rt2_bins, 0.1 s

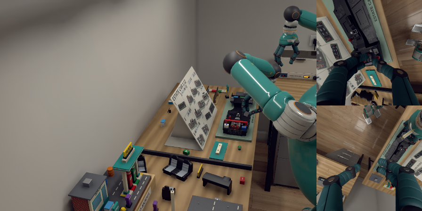R 386 -292 1130, 0 -1 -100, 51 86 -1, 40, tips 0 -29 145, 12 28 147, -12 28 147. L 430 -70 926, 33 20 -92, -94 -2 -34, 10, tips 0 14 145, 12 -10 145, -12 -16 146. Base. Camera -343 1147 1688, 69 -57 -46, -66 -75 -6

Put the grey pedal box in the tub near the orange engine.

0 128 128 129 128 128 128 175 128 128 128 128 128 128 128 128 128 131 123 118 127 125 131 255 128 128 128 128 128 128 128 128 128 128 128 128
